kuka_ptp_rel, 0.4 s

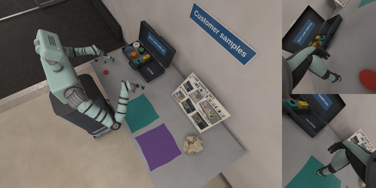R joints 26 48 -14 122 71 -110 75, 466 -270 161, 0 0 -100, 100 0 0, 66, tips 13 0 105, 18 78 106, 3 78 105. L joints 15 41 -23 134 60 -101 60, 388 183 102, 1 0 -100, -94 34 -1, 66, tips 13 0 105, 18 -79 105, 3 -78 105. Torso joints 296. Base. Camera 228 -759 1207, 21 38 -90, 86 -50 -2

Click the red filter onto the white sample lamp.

R: PTP_REL {A1 0.04, A2 -0.05, A3 -0.04, A4 -0.12, A5 -0.05, A6 0.05, A7 -0.07}
L: PTP_REL {A1 -10.28, A2 -1.61, A3 -6.41, A4 5.84, A5 -13.28, A6 3.68, A7 0.00}
L: GRIP(66.8)
